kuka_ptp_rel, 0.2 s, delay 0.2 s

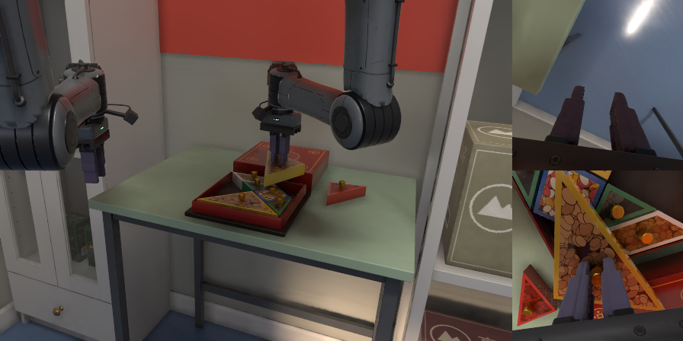R joints -8 4 8 106 26 -99 30, 368 -351 933, -1 -1 -100, 88 47 -1, 15. L joints 8 -2 -24 89 14 -97 68, 453 96 934, 0 0 -100, -85 53 0, 31. Torso joints 617. Base. Camera -451 251 1269, 79 -51 -35, -53 -85 4

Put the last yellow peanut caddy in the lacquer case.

R: PTP_REL {A1 3.07, A2 0.77, A3 -8.07, A4 -2.24, A5 3.03, A6 -0.22, A7 10.51}
R: GRIP(0.0)
